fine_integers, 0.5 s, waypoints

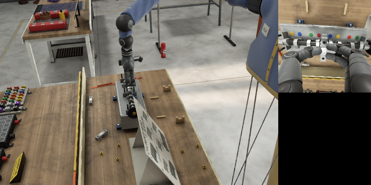R 714 -441 199, 0 -1 -100, 3 100 -1, 10, tips 0 -19 159, 15 14 161, -15 14 161. Base. Camera 873 1090 1081, -12 -84 -52, -98 17 -5
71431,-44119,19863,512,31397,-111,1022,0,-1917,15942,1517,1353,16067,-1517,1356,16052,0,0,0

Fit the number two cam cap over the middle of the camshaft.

71441,-44005,18871,512,31392,-105,0,0,-761,15277,1517,450,15613,-1517,453,15596,-1,-1,2
